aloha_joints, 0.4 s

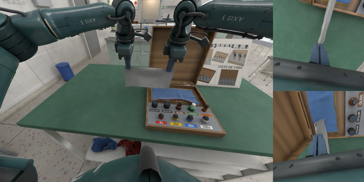R joints 119 26 -102 85 -75 87 -33, 527 -107 985, 23 -1 -97, -97 0 -23, 2. L joints 114 23 -94 82 -81 92 148, 531 89 986, 23 1 -97, -97 2 -23, 2. Torso joints 244. Base. Head 6 40. Camera 114 8 1182, 76 7 -64, 10 -100 0
[1.994, 0.404, -1.646, 1.435, -1.408, 1.605, 2.576, 0.02, 2.084, 0.450, -1.777, 1.479, -1.315, 1.522, -0.577, 0.02, 0.244, 0.000, 0.000, 0.000, 0.098, 0.700]

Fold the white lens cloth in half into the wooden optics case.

[1.982, 0.240, -1.644, 1.305, -1.421, 1.591, 2.609, 0.04, 2.099, 0.583, -1.810, 1.523, -1.339, 1.502, -0.668, 0.00, 0.245, 0.000, 0.000, 0.000, 0.099, 0.700]
